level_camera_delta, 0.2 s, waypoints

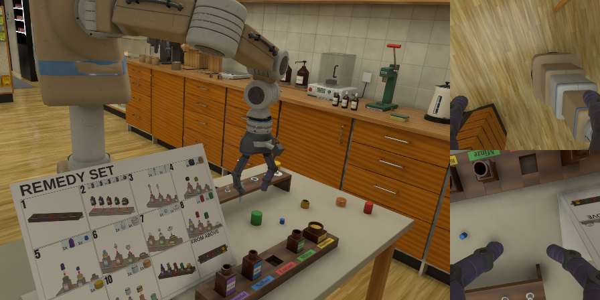R 95 383 828, 0 100 0, -87 0 -49, 49, tips 0 -33 146, 0 32 146. L -247 129 1529, 0 100 0, 46 0 -89, 126, tips 0 75 146, 0 -74 147. Base. Camera 547, 2 33 94, 100 -6 0

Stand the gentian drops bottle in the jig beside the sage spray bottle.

R471500554501508500499t500500500i500500500 L500500501500500500500 B500500500
